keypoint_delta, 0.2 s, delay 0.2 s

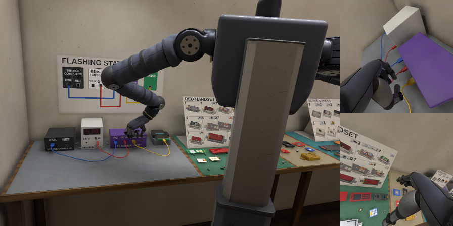R 500 225 1205, 0 100 0, 18 0 98, 96, tips 15 -12 123, 21 106 124, 4 106 125, -13 107 122, -28 104 102. L -141 471 1140, 0 100 3, 95 -1 31, 5, tips 18 -33 106, 18 -62 107, 6 -43 73, -10 -40 65, -22 -39 60. Base. Camera 1341, 2 27 96, 100 -8 0

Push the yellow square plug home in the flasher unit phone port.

R500500500 L501526507505499502496499500t500502501i500499501m500500500r500500500l500500500 B500500500
